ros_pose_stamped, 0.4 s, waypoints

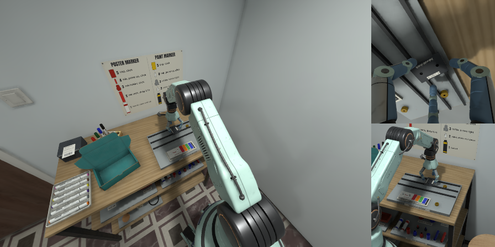R 582 -168 57, -1 -1 -100, 34 -94 0, 75, tips 0 -46 147, 40 23 146, -39 23 147. Base. Camera 36 159 713, 55 -45 -70, -63 -78 0
pose: {position: {x: 0.5823, y: -0.1681, z: 0.0566}, orientation: {x: 0.985, y: 0.174, z: -0.004, w: 0.002}}
gripper: {position: 0.0755}
thumb: {thumb_x: 0.0000, thumb_y: -0.0458, thumb_z: 0.1468}
index: {index_x: 0.0395, index_y: 0.0228, index_z: 0.1465}
middle: {middle_x: -0.0394, middle_y: 0.0232, middle_z: 0.1468}
base: {forward: 0.0000, left: 0.0000, turn_left: 0.000}

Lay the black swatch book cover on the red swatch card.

pose: {position: {x: 0.5821, y: -0.1678, z: 0.0373}, orientation: {x: 0.984, y: 0.180, z: -0.002, w: 0.003}}
gripper: {position: 0.0756}
thumb: {thumb_x: 0.0000, thumb_y: -0.0466, thumb_z: 0.1468}
index: {index_x: 0.0398, index_y: 0.0230, index_z: 0.1465}
middle: {middle_x: -0.0398, middle_y: 0.0232, middle_z: 0.1468}
